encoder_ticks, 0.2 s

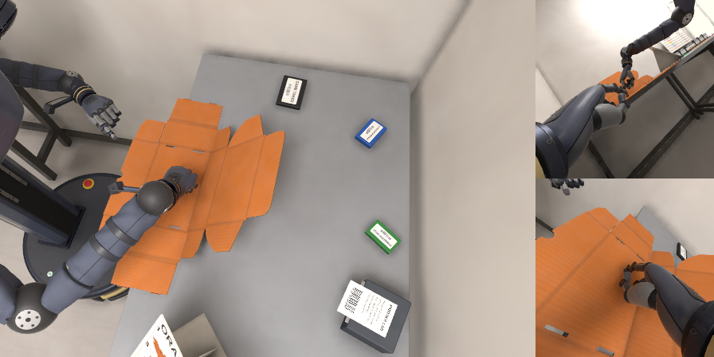R joints 49 18 -60 89 69 -74 -35, 482 31 815, 0 -6 -100, -1 100 -6, 0, tips 33 78 94, 29 110 121, 5 40 64, -10 37 59, -22 37 54. L joints -57 -1 19 118 126 -55 -122, 233 190 777, 67 -42 -62, -52 33 -79, 0, tips 33 -78 94, 29 -110 121, 6 -40 64, -10 -38 58, -22 -37 55. Torso joints 668. Base. Camera 762 -294 1732, -5 41 -91, 98 18 2
2607,2249,1367,3065,2831,1209,1654,0,33,78,94,29,110,121,5,40,64,-10,37,59,-22,37,54,1404,2040,2259,3387,3477,1418,657,0,33,-78,94,29,-110,121,6,-40,64,-10,-38,58,-22,-37,55,668,0,0,2048

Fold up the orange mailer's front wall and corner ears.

2609,2247,1359,3060,2826,1202,1653,0,33,78,95,30,103,123,5,40,64,-10,37,59,-22,37,54,1429,2055,2197,3337,3494,1454,593,0,33,-78,95,29,-110,121,6,-40,65,-10,-38,58,-22,-37,55,667,0,0,2048
